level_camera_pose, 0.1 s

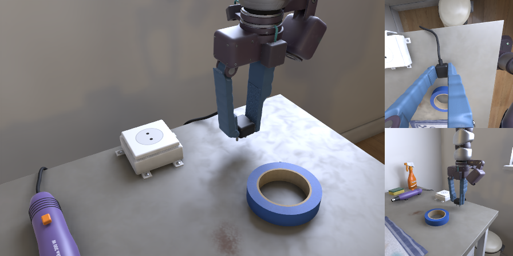R 86 369 528, -4 100 3, 87 3 50, 35. Camera 1165, -3 58 81, 100 5 0
R521592382496600503587503550035

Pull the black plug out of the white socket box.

R521592382496600503587503550000
